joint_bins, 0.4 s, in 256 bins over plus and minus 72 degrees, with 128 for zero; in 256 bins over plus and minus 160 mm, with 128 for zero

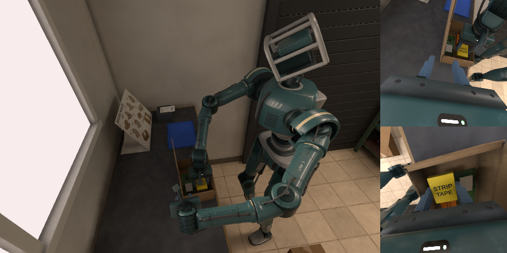R joints 83 -9 -108 57 93 -73 -21, 479 95 71, 0 0 -100, 100 -4 0, 54. L joints 79 41 -84 50 134 -80 -90, 586 230 200, -2 -76 -65, -100 3 0, 44. Torso joints 499. Base. Camera 610 671 944, -13 -76 -64, -97 22 -6

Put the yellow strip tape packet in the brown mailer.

122 124 123 119 128 134 124 140 128 128 128 128 128 128 128 102 127 128 128 128
